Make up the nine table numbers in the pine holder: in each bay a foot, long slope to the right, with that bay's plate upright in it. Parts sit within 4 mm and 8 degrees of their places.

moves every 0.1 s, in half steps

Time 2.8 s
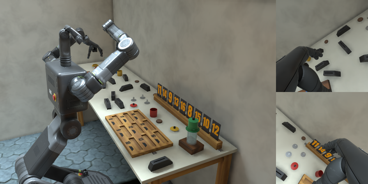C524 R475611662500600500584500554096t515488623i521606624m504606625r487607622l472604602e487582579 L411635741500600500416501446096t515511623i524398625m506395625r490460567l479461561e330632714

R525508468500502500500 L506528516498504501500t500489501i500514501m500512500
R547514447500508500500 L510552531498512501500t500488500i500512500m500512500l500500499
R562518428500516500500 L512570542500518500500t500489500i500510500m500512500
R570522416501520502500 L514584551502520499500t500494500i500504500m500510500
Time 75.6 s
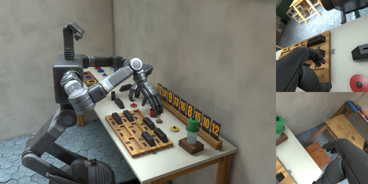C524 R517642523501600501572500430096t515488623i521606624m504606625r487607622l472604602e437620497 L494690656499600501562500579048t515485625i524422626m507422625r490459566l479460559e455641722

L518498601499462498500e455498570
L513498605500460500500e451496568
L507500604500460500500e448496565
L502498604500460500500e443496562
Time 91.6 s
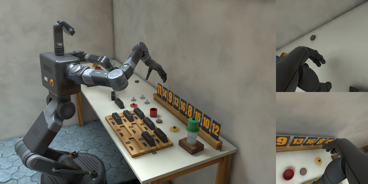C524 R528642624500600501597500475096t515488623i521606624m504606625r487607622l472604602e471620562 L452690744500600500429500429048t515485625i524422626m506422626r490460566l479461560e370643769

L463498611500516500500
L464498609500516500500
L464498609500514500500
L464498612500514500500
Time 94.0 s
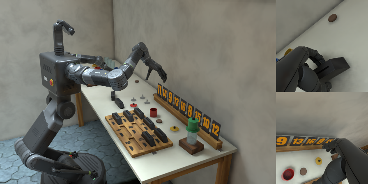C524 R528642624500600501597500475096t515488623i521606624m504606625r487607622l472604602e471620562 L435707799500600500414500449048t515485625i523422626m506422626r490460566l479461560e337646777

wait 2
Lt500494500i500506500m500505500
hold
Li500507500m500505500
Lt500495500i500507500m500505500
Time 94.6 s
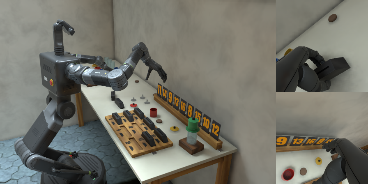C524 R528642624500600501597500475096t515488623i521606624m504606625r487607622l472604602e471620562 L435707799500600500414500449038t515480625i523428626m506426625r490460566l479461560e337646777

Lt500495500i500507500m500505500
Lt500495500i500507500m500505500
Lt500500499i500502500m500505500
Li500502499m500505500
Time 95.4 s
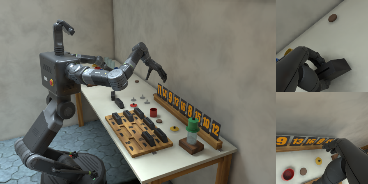C524 R528642624500600501597500475096t515488623i521606624m504606625r487607622l472604602e471620562 L435707799500600500414500449028t515477624i524435626m506434626r490460565l478460558e337646777

L497488500t502480495m500507497r500500497e503488503
L498470501i498511497m499508497r500500497l501499498
L498444501l500500498
L497418500r500500497l500500498
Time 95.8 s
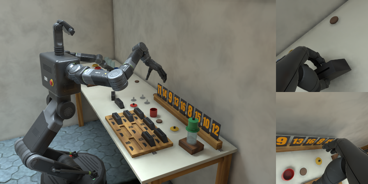C524 R528642624500600501597500475096t515488623i521606624m504606625r487607622l472604602e471620562 L435702800500600500414500449027t514476624i524435626m506434625r490460561l479460555e336643778

L497414500r500500497l500500498
L497428500
L499456498r500499497l500499498
L498478501
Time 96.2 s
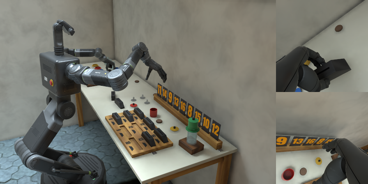C524 R528642624500600501597500475096t515488623i521606624m504606625r487607622l472604602e471620562 L435689799500600500414500449027t514476624i524435626m506434625r490460559l479460553e335638778

hold
Lr500499499l500499499
hold
hold
Lr499499499l500500499 B499496498
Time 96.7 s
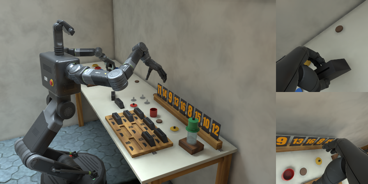C524 R528642624500600501597500475096t515488623i521606624m504606625r487607622l472604602e471620562 L435688800500600500414500449027t514476624i524435626m506434625r490459557l478458552e336638778

B497490494
B494482490
B492476486
B490469482
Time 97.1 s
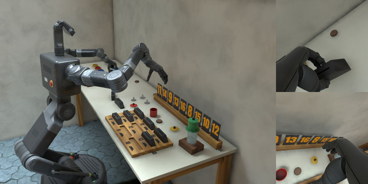C524 R530642614500600501596500472096t515488623i521606624m504606625r487607622l472604602e472620553 L442688791500600500413500451027t514476624i524435626m506434625r490458556l478458551e342638772

B488462478
B486456475
B484452472
B482448469
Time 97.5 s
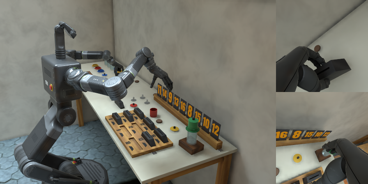C524 R534642583500600501594500465096t515488623i521606624m504606625r487607622l472604602e471620527 L460688767500600500409500458027t514476624i524435626m506434625r490458556l478458551e358638756

L497496497 B480443467
B479440465
B478439463
B477436462
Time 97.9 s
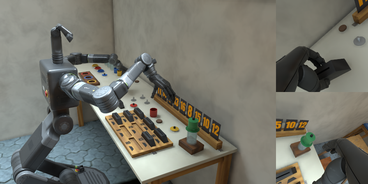C524 R533641541501600501589499455096t515488623i521606624m504606625r487607622l472604602e466620491 L479687732501600500405501468027t514476624i524435626m506434625r490458556l478458551e380637731

B480432464
B479430459
B477433460
B477439463
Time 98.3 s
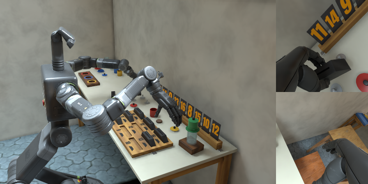C524 R533643496500600501584501446096t515488623i521606624m504606625r487607622l472604602e458620452 L499687692500600501402500478027t514476624i524435626m506434625r490458556l478458551e399637700

B478442465
B480445467
B483449470
B484452472
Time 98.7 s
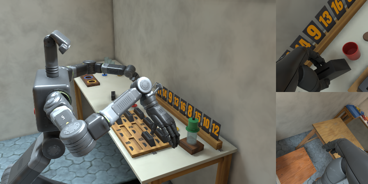C524 R525642452500600501578500437096t515488623i521606624m504606625r487607622l472604602e448620419 L513688650500600500401500489027t514476624i524435626m506434625r490458556l478458551e413638672

B485457475
B487463478
B490469481
B492476485
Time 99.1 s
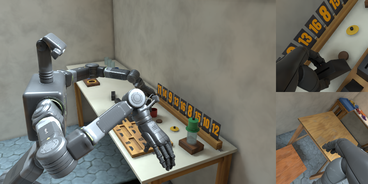C524 R517642425501600501573500432096t515488623i521606624m504606625r487607622l472604602e438620398 L519687623500600500400500496027t514476624i524435626m506434625r490458556l478458551e421638653

B494482490
B497489494
hold
hold
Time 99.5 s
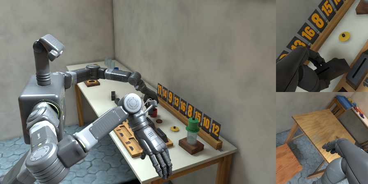C524 R514642417501600501572500430096t515488623i521606624m504606625r487607622l472604602e435620391 L520687615500600500400500498027t514476624i524435626m506434625r490458556l478458551e423638646

hold
hold
hold
hold
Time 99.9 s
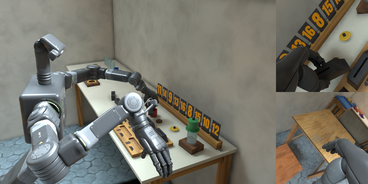C524 R515642418501600501572500430096t515488623i521606624m504606625r487607622l472604602e435620392 L520688616500600500400500498027t514476624i524435626m506434625r490458556l478458551e423638646

hold
hold
hold
L487498485500496500500
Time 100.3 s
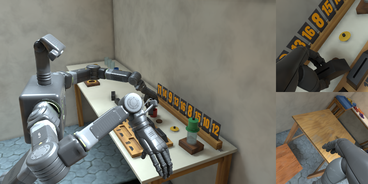C524 R515642417501600501572500430096t515488623i521606624m504606625r487607622l472604602e435620392 L520688615500600500400500498027t514476624i524435626m506434625r490458556l478458551e423638646

L474496467500492500500
L457496440500482500500
L442498420500472500500
L434502404500466500500
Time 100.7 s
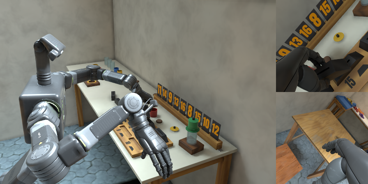C524 R515642417501600501572500430096t515488623i521606624m504606625r487607622l472604602e435620392 L511688602500600500401500484027t514476624i524435626m506434625r490458556l478458551e423638647

L434508404500466500500
L439524410500466500500
L446542425500468500500e541528465
L465550453498478501500e529526473
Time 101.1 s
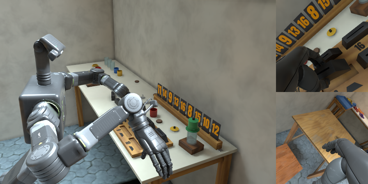C524 R515642417501600501572500430096t515488623i521606624m504606625r487607622l472604602e435620392 L500694585501600500408501462027t514476624i524435626m506434625r490458556l478458551e429643641

L486546480498488501500e515520484
L496528498
hold
L498498501
hold
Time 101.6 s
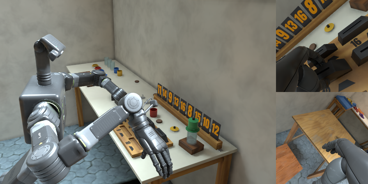C524 R515642417501600501572500430096t515488623i521606624m504606625r487607622l472604602e435620392 L499699584500600500409500459027t514476624i524435626m506434625r490458556l478458551e431645640

hold
L497502503500496497500
L495506504499492496500
L494510502
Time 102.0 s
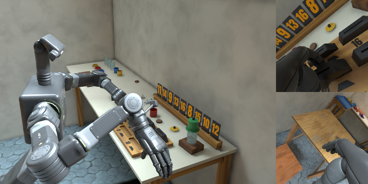C524 R515642417501600501572500430096t515488623i521606624m504606625r487607622l472604602e435620392 L499700584502600500410501456027t514476624i524435626m506434625r490458556l478458551e431646639

L497510503499496498500
L497510503
L498512501
L498514501
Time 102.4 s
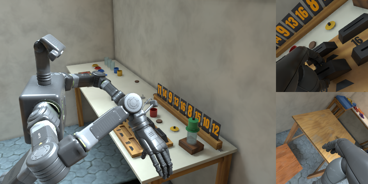C524 R515642417501600501572500430096t515488623i521606624m504606625r487607622l472604602e435620392 L499702584502600499411502455027t514476624i524435626m506434625r490458556l478458551e431648639

L498514501
hold
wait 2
Lt501491498i499506498m500504498
L498498501500502500500t500501500i500501500m500501500
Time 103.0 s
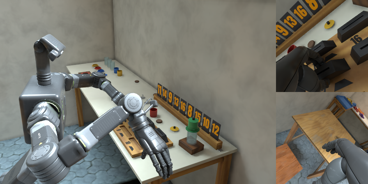C524 R515642417501600501572500430096t515488623i521606624m504606625r487607622l472604602e435620392 L499704584502600499411502455027t514476624i524435626m506434625r490458556l478458551e431649639

Li500499500m500499500
L497498503500500500500t500501500i500498500m500498500
L497498503t500501500i500497500m500497500
L498494501t500502500i500497500m500497500
L498480501t500508500i500489500m500491500r500500503l500501503
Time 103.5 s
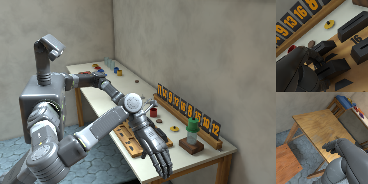C524 R515642417501600501572500430096t515488623i521606624m504606625r487607622l472604602e435620392 L499704584502600499411502455034t514480624i524431626m506430625r490458556l478458551e431649639

L498464504m500491500r500501503
L491446523t501504500i500492499r500502507l501502506
L481436545l501501504
L470446576l500500503e438458550
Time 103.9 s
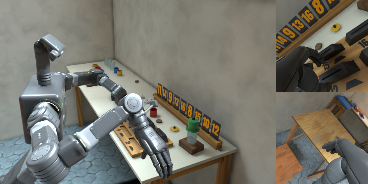C524 R515642417500600501572500430096t515488623i521606624m504606625r487607622l472604602e435620392 L497695588502600500411502455049t515485624i524422625m506422625r490460562l478460556e428644643

L461470593r500500502l500500502
L457488607r500500502
L456494609501502502500r500500502
L457498607i500501500r500500502l501500501
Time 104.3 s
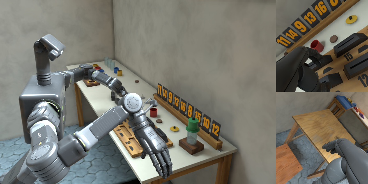C524 R514642418501600501572500430096t515488623i521606624m504606625r487607622l472604602e435620392 L488691611502600500410501456049t515485624i524421625m506422625r490460565l478461558e409639653

L457498607l501500501
L457498607
L459498606
L457500607
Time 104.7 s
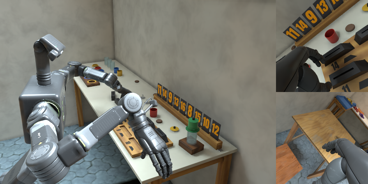C524 R514642417501600501572500430096t515488623i521606624m504606625r487607622l472604602e435620392 L481691630501600500410501456048t515485624i524422625m506422625r490460566l479461559e389635658

L457498607500500503500
L457498607
L459498609
L459500609
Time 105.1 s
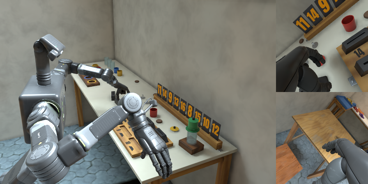C524 R514642418501600501572500430096t515488623i521606624m504606625r487607622l472604602e435620392 L472691651500600500410500456048t515485624i524422625m506422625r490460566l479461559e374631658

L459502606
L461512599
L464522591
L478532561501502502500
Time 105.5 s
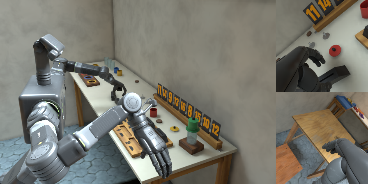C524 R514642418501600501572500430096t515488623i521606624m504606625r487607622l472604602e435620392 L464694674500600500410500456048t515485624i524422625m506422625r490460566l479461559e366628657

L488534532
L498522507
L500508503
L502500499
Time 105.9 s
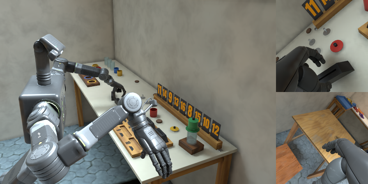C524 R514642418501600501572500430096t515488623i521606624m504606625r487607622l472604602e435620392 L463698676500600500410500457048t515485624i524422625m506422625r490460566l479461559e366628657

hold
hold
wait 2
L503500497
hold
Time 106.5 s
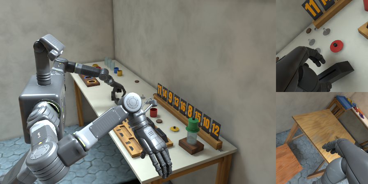C524 R514642418501600501572500430096t515488623i521606624m504606625r487607622l472604602e435620392 L463698676500600500410500457048t515485624i524422625m506422625r490460566l479461559e366628657

hold
hold
L502512499
L502528499
L502544499499500498500
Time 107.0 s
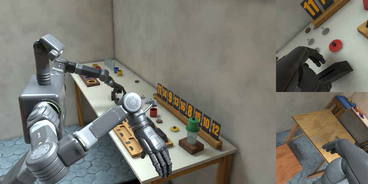C524 R514642418501600501572500430096t515488623i521606624m504606625r487607622l472604602e435620392 L463700675500600500410500457048t515485624i524422625m506422625r490460566l479461559e367629657

L500548500
L500534500
hold
hold
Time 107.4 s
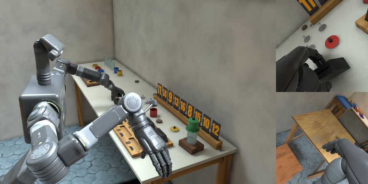C524 R514642418501600501572500430096t515488623i521606624m504606625r487607622l472604602e435620392 L463707675500600500410500457048t515485624i524422625m506422625r490460566l479461559e369630657

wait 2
Lt500497500i500503500m500503500
Lt500495500i500505500m500505500
Lt500495500m500505500
Lt500495500i500504500m500505500
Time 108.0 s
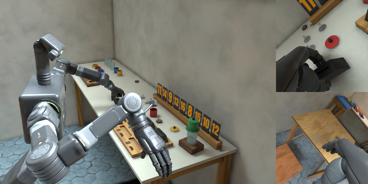C524 R514642418501600501572500430096t515488623i521606624m504606625r487607622l472604602e435620392 L463707675500600500410500457040t515481624i524426625m506426625r490460566l479461559e369630657

Lt500496500i500504500m500505500
Lt500496500i500504500m500505500
Lt500496500i500504500m500505500
Lt500496500i500504500m500505500
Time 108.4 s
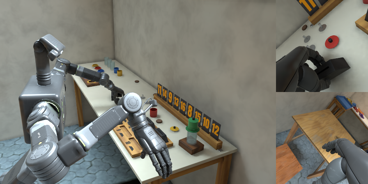C524 R514642418501600501572500430096t515488623i521606624m504606625r487607622l472604602e435620392 L463707675500600500410500457031t515477625i524431625m506431626r490460566l479461559e369630657

Lt499500500i500504500m500501500
Lt500499499i499500500m500501499
Lt500492498i499502499m500504498r500500499
Lt501484497i499504499m500507498r500500497l500500498
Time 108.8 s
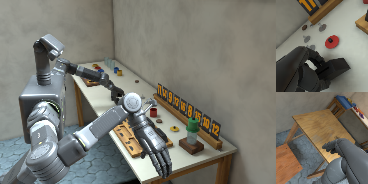C524 R514642418501600501572500430096t515488623i521606624m504606625r487607622l472604602e435620392 L463707675500600500410500457030t515477624i523432625m506433625r490460566l479461559e369630657

L500496500t501481495i499508498m500509497
L502480499t501482496r500500497l501500497
L502460499i499509498m500510497r500500497
L505434490l501499498
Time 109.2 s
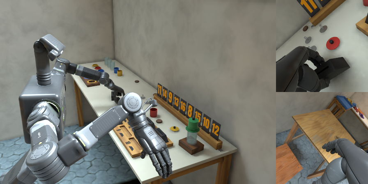C524 R514642418501600501572500430096t515488623i521606624m504606625r487607622l472604602e435620392 L463705675500600500410500457027t515474624i523432625m506433625r490460563l479460556e368629657

L510414478r500500497l500500498
L522420449
L535440420i500508498r500499497l500500498
L545468401
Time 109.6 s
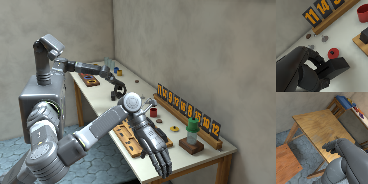C524 R514642418501600501572500430096t515488623i521606624m504606625r487607622l472604602e435620392 L467689666501600500410500457027t515475624i523433625m506433626r490460559l479460554e367628657

L548486396r500499498l500499498
L547496392e562516508
L544498391r500499498l500499498e569512504
L538498391500502500500
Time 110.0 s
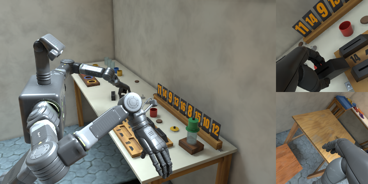C524 R514642418501600501572500430096t515488623i521606624m504606625r487607622l472604602e435620392 L477687645500600500410500457027t515475624i524433625m507433626r490459557l478459552e379631658

L531500389
L524500390r500498499l500499500
L519500387
L510500386e584514484
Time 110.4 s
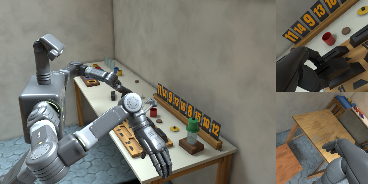C524 R514642418501600501572500430096t515488623i521606624m504606625r487607622l472604602e435620392 L482688622500600500409500458027t515475624i524433625m507433626r490457556l478458551e394635657

L503498384
L499498385
L495498386
L491504384
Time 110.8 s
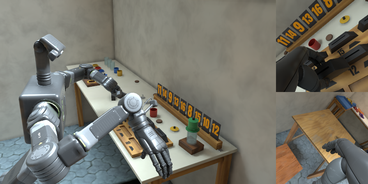C524 R514642417501600501572500430096t515488623i521606624m504606625r487607622l472604602e435620392 L482688599500600500409500458027t515475624i524433625m507433626r490457556l478458551e412639652

L489510388e595522448
L489530401e584528444
L491544416e570534446
L494552450
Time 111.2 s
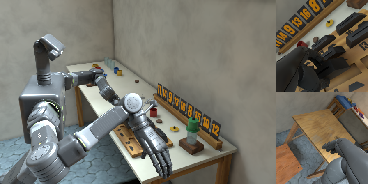C524 R515642417501600501572500430096t515488623i521606624m504606625r487607622l472604602e435620392 L481693578500600500409500458027t515475624i524433625m507433626r490457556l478458551e429645642

L496544480500502500500
L497526500
L498510501
hold
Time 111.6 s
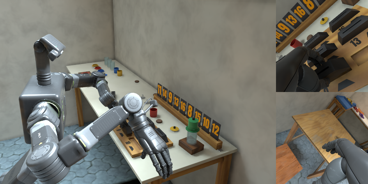C524 R515642417501600501572500430096t515488623i521606624m504606625r487607622l472604602e435620392 L480699575500600500409500458027t515475624i524433625m507433626r490457556l478458551e430648639

Lt502483495
hold
hold
hold
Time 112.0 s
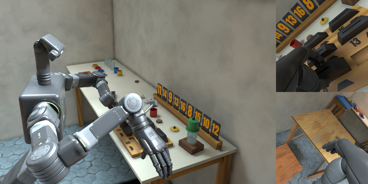C524 R515642417501600501572500430096t515488623i521606624m504606625r487607622l472604602e435620392 L481700575500600500409500458027t516475624i524433625m507433626r490457556l478458551e430648639

L497496505
hold
hold
hold
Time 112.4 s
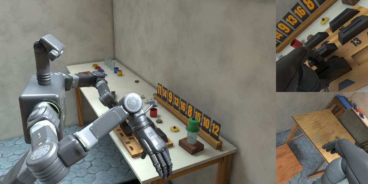C524 R515642417501600501572500430096t515488623i521606624m504606625r487607622l472604602e435620392 L480699575500600500409500458027t516475624i524433625m507433626r490457556l478458551e430648640

L497504503502502499500
L495508504503504500500
L495508504
L498506504
